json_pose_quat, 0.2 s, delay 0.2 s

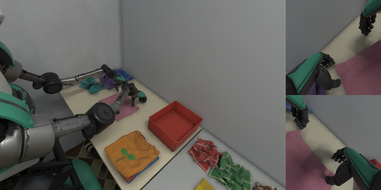R 649 30 35, 1 0 -100, 99 15 1, 59, tips 15 7 124, 21 81 126, 4 81 125, -13 81 122, -28 84 109. L 648 227 38, 1 0 -100, -99 12 -1, 53, tips 15 -13 124, 21 -81 125, 4 -81 125, -13 -81 122, -28 -83 109. Base. Camera 166 -516 707, 54 55 -63, 76 -65 8
{"right": {"position": [0.649, 0.030, 0.035], "rotation": [0.004, 0.651, 0.759, 0.001], "gripper": 0.059, "thumb": [0.015, 0.007, 0.124], "index": [0.021, 0.081, 0.126], "middle": [0.004, 0.081, 0.125], "ring": [-0.013, 0.081, 0.122], "little": [-0.028, 0.084, 0.109]}, "left": {"position": [0.648, 0.227, 0.038], "rotation": [0.001, -0.662, 0.750, -0.002], "gripper": 0.053, "thumb": [0.015, -0.013, 0.124], "index": [0.021, -0.081, 0.125], "middle": [0.004, -0.081, 0.125], "ring": [-0.013, -0.081, 0.122], "little": [-0.028, -0.083, 0.109]}, "base": [0.000, 0.000, 0.000]}

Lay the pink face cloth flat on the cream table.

{"right": {"position": [0.626, 0.024, 0.060], "rotation": [0.004, 0.659, 0.752, 0.001], "gripper": 0.054, "thumb": [0.015, 0.012, 0.124]}, "left": {"position": [0.624, 0.227, 0.061], "rotation": [-0.003, -0.669, 0.744, -0.001], "ring": [-0.013, -0.082, 0.122], "little": [-0.028, -0.084, 0.109]}}
